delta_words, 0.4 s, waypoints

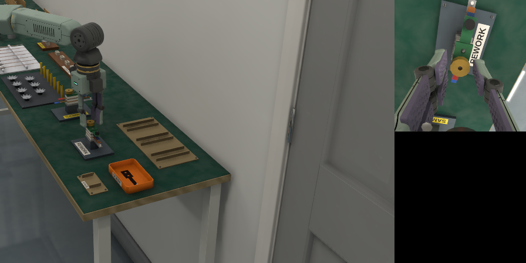R -266 771 1511, 0 100 0, -73 0 -68, 32. Camera 867, 3 47 88, 100 -6 0

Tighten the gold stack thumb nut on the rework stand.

R right 0 cw 37 close 14
